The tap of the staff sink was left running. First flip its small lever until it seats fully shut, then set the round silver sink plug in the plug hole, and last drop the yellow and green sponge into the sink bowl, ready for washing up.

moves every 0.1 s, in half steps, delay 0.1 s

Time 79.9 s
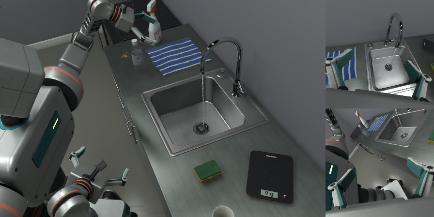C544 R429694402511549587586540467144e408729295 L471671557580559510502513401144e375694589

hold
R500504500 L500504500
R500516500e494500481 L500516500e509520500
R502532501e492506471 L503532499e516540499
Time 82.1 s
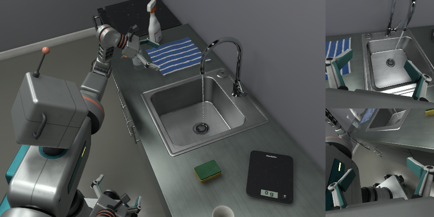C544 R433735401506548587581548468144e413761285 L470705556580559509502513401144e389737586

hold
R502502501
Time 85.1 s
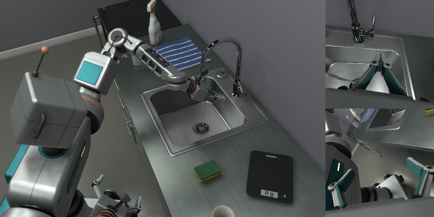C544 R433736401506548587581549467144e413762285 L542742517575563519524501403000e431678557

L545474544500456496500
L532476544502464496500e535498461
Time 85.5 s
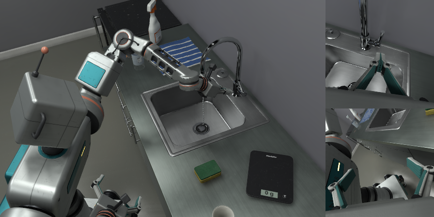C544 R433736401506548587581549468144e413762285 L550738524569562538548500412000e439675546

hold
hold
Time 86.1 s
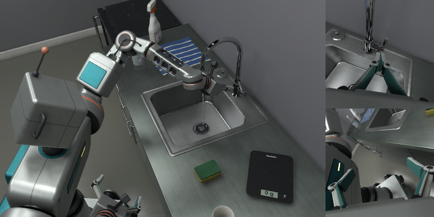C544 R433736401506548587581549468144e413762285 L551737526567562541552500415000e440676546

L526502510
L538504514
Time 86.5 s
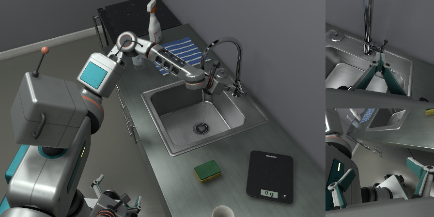C544 R433736401506548587581549468144e413762285 L555737528567562541553500415000e443678545

L540494515
L542492514
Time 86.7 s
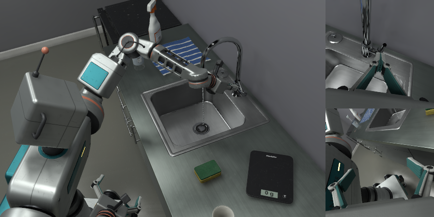C544 R433736401506548587581549468144e413762285 L558737529567562542553500415000e444678544

L542492514
L542492514e520520492
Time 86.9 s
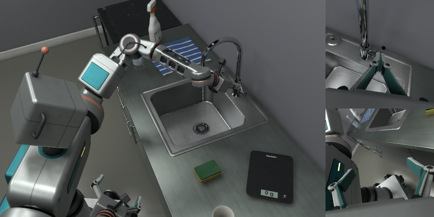C544 R433735401506548587581549468144e413762285 L561737530567562541553500415000e445679543

L538496514e518522495
L526498510
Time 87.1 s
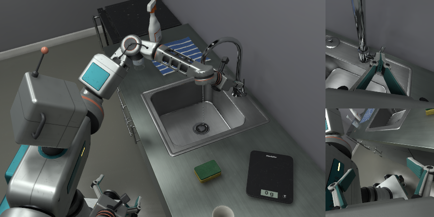C544 R433736401506548587581549468144e413762285 L565736531567562541553500415000e447681542

hold
hold
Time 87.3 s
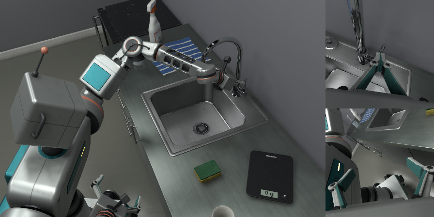C544 R433735401506548587581549468144e413762285 L565736531566562541553500415000e448681541

hold
hold
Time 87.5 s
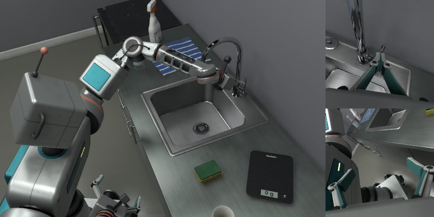C544 R433735401506548587581549468144e413762285 L565736531566563541553500415000e448682541

L492500498
L465504490502502496500
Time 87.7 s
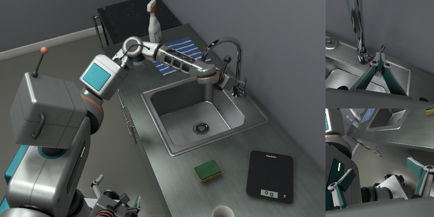C544 R433735401506548587581549468144e413762285 L565736531566563541553500415000e448681542

L426512477501504498500
L391522464501506498538
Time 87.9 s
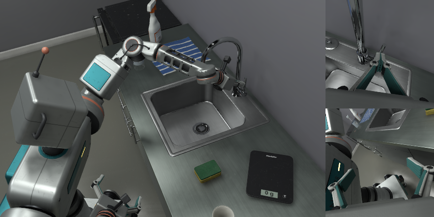C544 R434736401506548587581549468144e413762285 L563736530567562541552500415000e445680544

L375532459501508498500e440484555
L373546460500508500500e444494555
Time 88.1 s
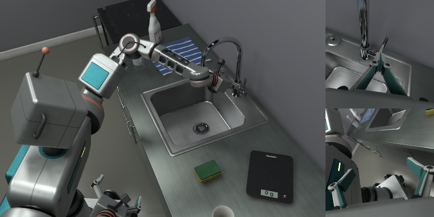C544 R433735401506548587581549468144e413762285 L554737527568561540551500414003e440678548

L370552474500508500500e442504559
L370550492499508502500e438512563
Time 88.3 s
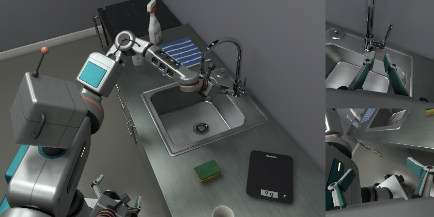C544 R433736401506548587581549468144e413762285 L544741524570561539549500413038e436678553

L383544534
L405536572497502505500
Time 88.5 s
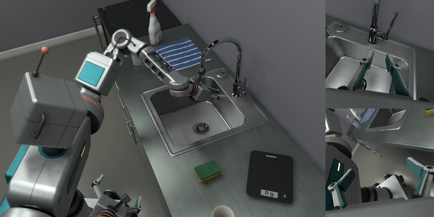C544 R433736401506548587581549468144e413762285 L536744524570560538547500412038e433679556

L434524608497498505500
L461514626496496507500
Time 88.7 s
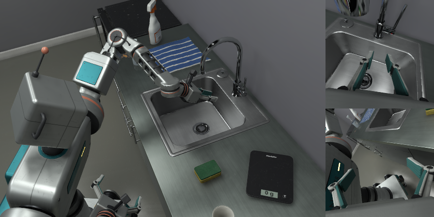C544 R433736401506548587581549468144e413762285 L528747528571561536546500411038e426681563

L487508636496496507500
L508502639498496508500
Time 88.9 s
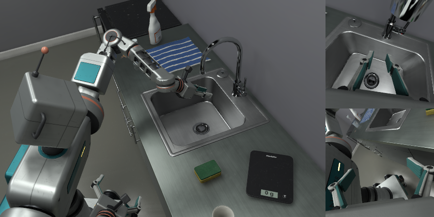C544 R433735401506548587581549468144e413762285 L524748538569562536547500411038e419687570

L526498637498498508500
L543494635498502508500
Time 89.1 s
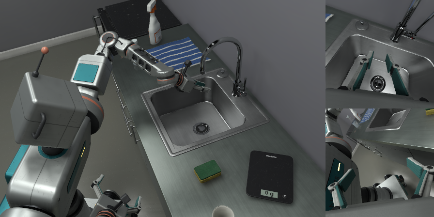C544 R433736401506548587581549468144e413762285 L524749552567565536547500412038e411695577

L559492629496504507500
L569490623496506507500
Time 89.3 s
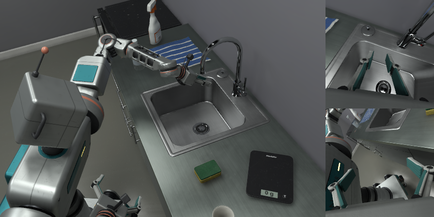C544 R433735401506548587581549468144e413762285 L527748560566566535547500412038e410696578

L577494616496508507500
L580500606497508505500
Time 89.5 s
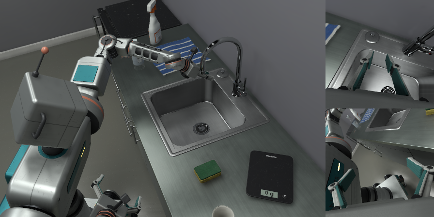C544 R433736401506548587581549468144e413762285 L532748570565568533546500411038e410698578

L572512584498506504500
L560518560499504502500
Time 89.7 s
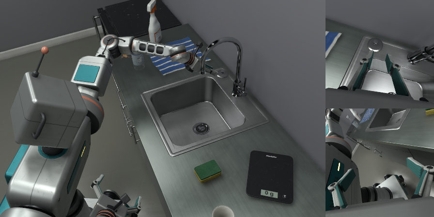C544 R433736401506548587581549468144e413762285 L540748581564570531543500410038e416696576

L538516532
L520508514
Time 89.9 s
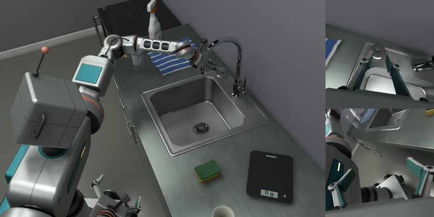C544 R433736401506548587581549468144e413762285 L543749585564571530542500409038e418696575

hold
hold
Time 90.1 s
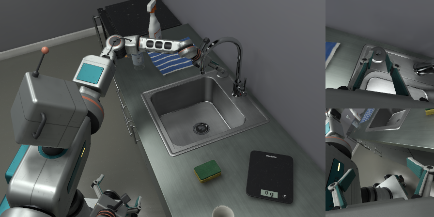C544 R433736401506548587581549468144e413762285 L546750587564571530542500409038e420696574

hold
L509514504
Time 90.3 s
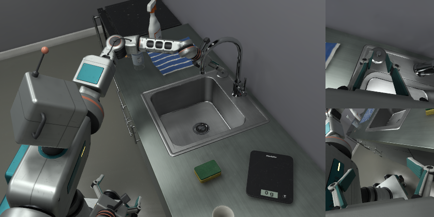C544 R433735401506548587581549468144e413762285 L546750587564571530542500409038e420696574

L517526511
L524538514
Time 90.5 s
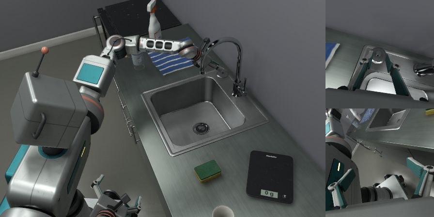C544 R433736401506548587581549468144e413762285 L546750587564571530542500409038e420696574

L526542515
L522536511
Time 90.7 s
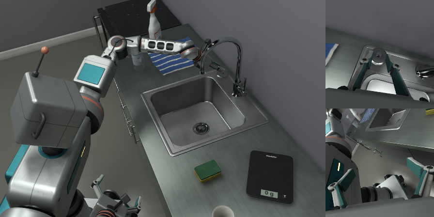C544 R433736401506548587581549468144e413762285 L548754589564571530542500409038e423698572

L516528508
L511518505
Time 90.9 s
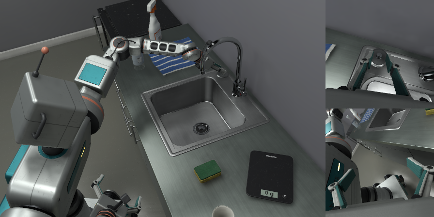C544 R433736401506548587581549468144e413762285 L550757589564571530542500409038e425698572

hold
hold
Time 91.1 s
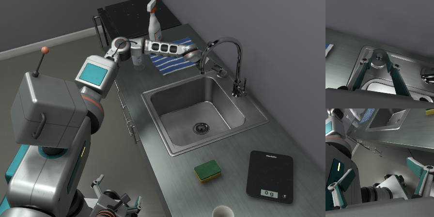C544 R433736401506548587581549468144e413762285 L551758590564571530542500409038e426699571

L500500500500500500462
hold
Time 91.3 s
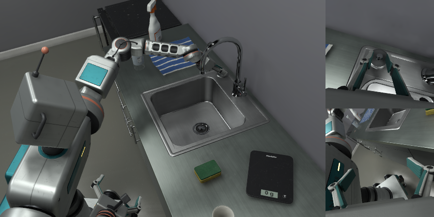C544 R433736401506548587581549468144e413762285 L551759590564571530542500409038e426699571

hold
hold
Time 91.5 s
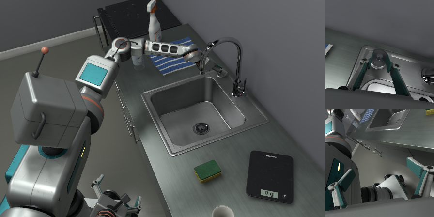C544 R433736401506548587581549468144e413762285 L551759590564571530542500409029e426699571

hold
hold
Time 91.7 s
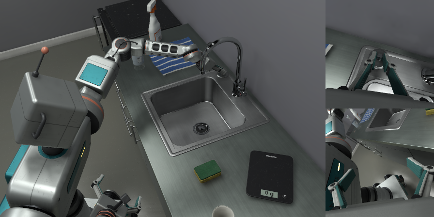C544 R433736401506548587581549468144e413762285 L551759590564571530542500409020e426699571

hold
hold
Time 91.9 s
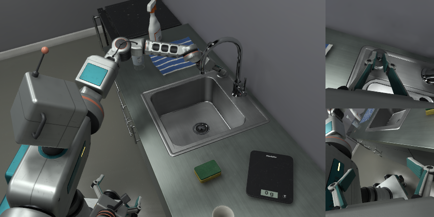C544 R433736401506548587581549468144e413762285 L551759590564571530542500409019e426699571

L496486498
L493472496
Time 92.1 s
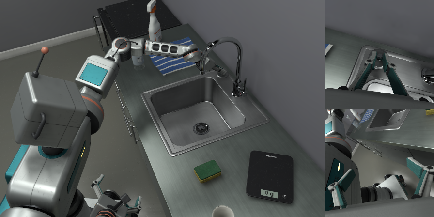C544 R433736401506548587581549468144e413762285 L551759590564571530542500409019e426699571

L489458495e486494506
L487454494
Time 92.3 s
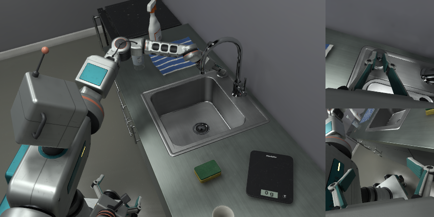C544 R433736401506548587581549468144e413762285 L551756590564571530542500409019e425698572

L491466496
hold
